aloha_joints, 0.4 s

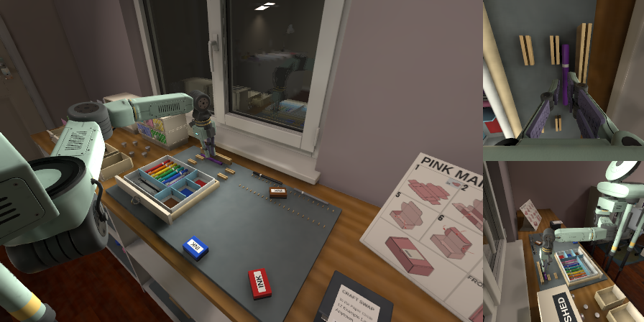R joints -64 99 95 80 82 81 -105, 800 240 62, 12 0 -99, 99 -1 12, 13. Torso joints 585. Base. Camera 207 -396 563, 67 51 -54, 61 -79 0
[-1.111, 1.731, 1.652, 1.395, 1.433, 1.406, -1.834, 0.11, 0.585, 0.000, 0.000, 0.000]

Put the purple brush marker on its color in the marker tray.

[-1.117, 1.730, 1.647, 1.398, 1.430, 1.402, -1.834, 0.19, 0.585, 0.000, 0.000, 0.000]
